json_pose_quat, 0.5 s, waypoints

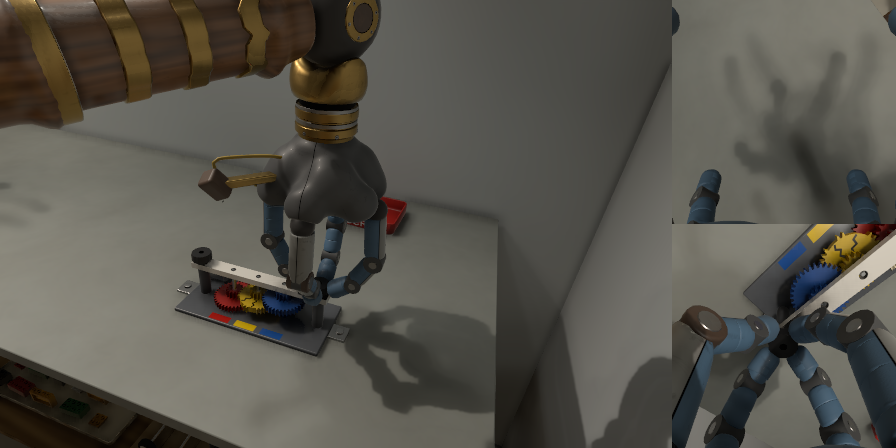R 501 -666 74, 0 0 -100, 100 4 0, 18, tips 0 -19 178, 18 1 178, -1 19 178, -20 0 175. L 516 75 135, -13 -71 -69, -94 -12 31, 195, tips 0 110 179, 110 0 179, 0 -110 179, -110 0 179. Base. Camera 142 -796 374, 82 26 -50, 34 -94 6
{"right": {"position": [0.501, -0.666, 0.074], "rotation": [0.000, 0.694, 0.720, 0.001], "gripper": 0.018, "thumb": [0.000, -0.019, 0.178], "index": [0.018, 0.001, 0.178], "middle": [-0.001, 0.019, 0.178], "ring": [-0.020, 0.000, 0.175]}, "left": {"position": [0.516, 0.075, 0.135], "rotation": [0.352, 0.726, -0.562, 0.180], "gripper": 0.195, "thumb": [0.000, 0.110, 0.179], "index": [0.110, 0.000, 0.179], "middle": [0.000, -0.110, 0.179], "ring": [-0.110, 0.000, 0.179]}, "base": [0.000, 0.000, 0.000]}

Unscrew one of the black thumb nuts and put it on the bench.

{"right": {"position": [0.501, -0.665, 0.076], "rotation": [-0.001, 0.241, 0.970, 0.003], "gripper": 0.004, "thumb": [0.000, -0.002, 0.167], "index": [-0.008, -0.002, 0.161], "middle": [0.003, -0.008, 0.161], "ring": [0.000, 0.000, 0.164]}, "left": {"position": [0.515, 0.076, 0.135], "rotation": [0.351, 0.726, -0.563, 0.180]}}
